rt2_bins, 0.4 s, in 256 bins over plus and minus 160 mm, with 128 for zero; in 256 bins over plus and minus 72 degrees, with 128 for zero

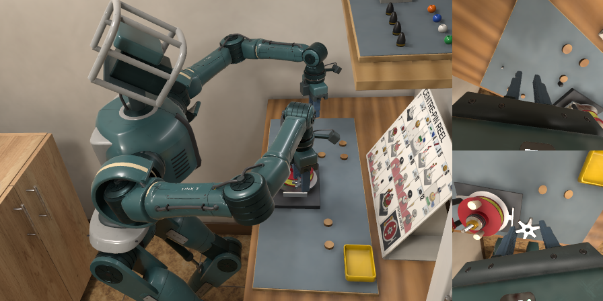R 438 -23 140, 0 0 -100, 38 -93 0, 47. L 479 368 104, 0 -1 -100, 34 -94 1, 24. Base. Camera 452 -965 976, -17 78 -60, 99 13 -11

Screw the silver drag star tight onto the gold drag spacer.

0 117 193 153 128 128 175 165 128 128 128 128 128 128 199 128 128 128
